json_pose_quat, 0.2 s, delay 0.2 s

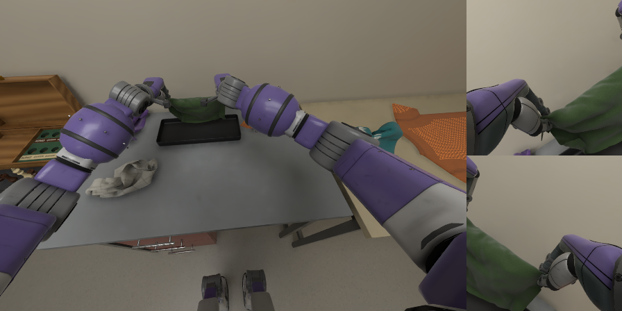R 699 -4 967, 45 5 -89, 89 9 45, 0, tips 14 38 125, 22 49 125, 6 48 126, -10 43 56. L 699 211 966, 45 -1 -89, -89 3 -45, 0, tips 16 -38 125, 24 -50 126, 3 -46 125, -10 -43 56. Base. Head -5 55. Camera 143 -6 1342, 57 -5 -82, -9 -100 0
{"right": {"position": [0.699, -0.004, 0.967], "rotation": [0.153, 0.651, 0.723, 0.172], "gripper": 0.000, "thumb": [0.014, 0.038, 0.125], "index": [0.022, 0.049, 0.125], "middle": [0.006, 0.048, 0.126], "ring": [-0.010, 0.043, 0.056]}, "left": {"position": [0.699, 0.211, 0.966], "rotation": [0.161, -0.677, 0.699, -0.167], "gripper": 0.000, "thumb": [0.016, -0.038, 0.125], "index": [0.024, -0.050, 0.126], "middle": [0.003, -0.046, 0.125], "ring": [-0.010, -0.043, 0.056]}, "base": [0.000, 0.000, 0.000], "head": [-0.086, 0.958]}

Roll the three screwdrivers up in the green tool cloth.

{"right": {"position": [0.741, -0.003, 0.965], "rotation": [0.176, 0.644, 0.718, 0.197], "thumb": [0.018, 0.065, 0.114], "index": [0.020, 0.036, 0.120], "middle": [0.005, 0.036, 0.119], "ring": [-0.010, 0.043, 0.055]}, "left": {"position": [0.740, 0.212, 0.965], "rotation": [0.181, -0.671, 0.693, -0.190], "thumb": [0.017, -0.063, 0.114], "index": [0.020, -0.036, 0.120], "middle": [0.005, -0.038, 0.119], "ring": [-0.010, -0.043, 0.055]}}
